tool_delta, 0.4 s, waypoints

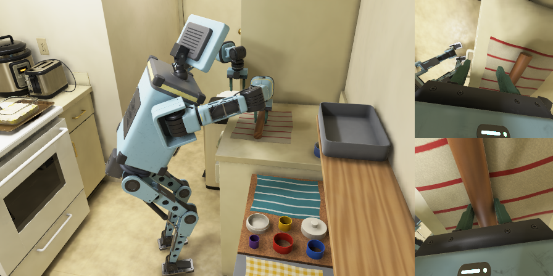R 260 843 1617, 0 100 0, 97 0 -23, 43. L 145 725 1784, 0 100 0, 97 0 -23, 58. Base. Camera 867, -2 50 86, 100 4 0

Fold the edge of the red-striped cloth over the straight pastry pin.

R500500501500500500521 L500500500 B500500500
